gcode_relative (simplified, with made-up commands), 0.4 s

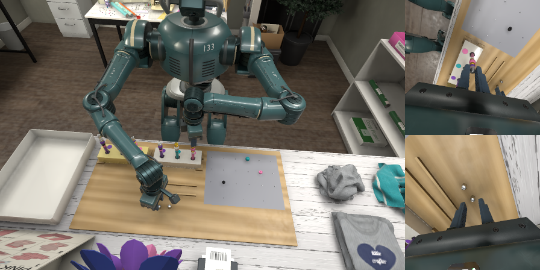R 562 -81 854, 0 0 -100, 97 -25 0, 28. L 360 27 967, 0 -1 -100, 97 23 0, 13. Base. Camera 886 74 1647, -64 -2 -77, -6 100 3

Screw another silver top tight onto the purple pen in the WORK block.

T2 G91 G1 X-0.6 Y-0.4 Z0.4 A-0.2 B-0.1 C0.2 S25.3
